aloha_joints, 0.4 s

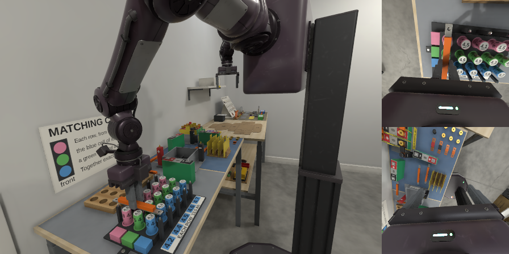R joints 160 61 -146 123 -84 29 -168, 380 -319 404, 0 0 -100, -82 -57 0, 110. L joints 78 95 -113 107 -57 -9 112, 291 473 108, -1 0 -100, 21 -98 0, 14. Torso joints 856. Base. Camera -94 710 407, 59 -78 -22, -80 -59 -5
[1.363, 1.658, -1.965, 1.873, -0.998, -0.152, 1.948, 0.13, 2.801, 1.068, -2.552, 2.142, -1.467, 0.502, -2.925, 1.00, 0.856, 0.000, 0.000, 0.000]

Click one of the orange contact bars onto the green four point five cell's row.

[1.355, 1.652, -1.971, 1.867, -0.981, -0.155, 1.945, 0.00, 2.803, 1.071, -2.553, 2.144, -1.469, 0.501, -2.925, 1.00, 0.856, 0.000, 0.000, 0.000]
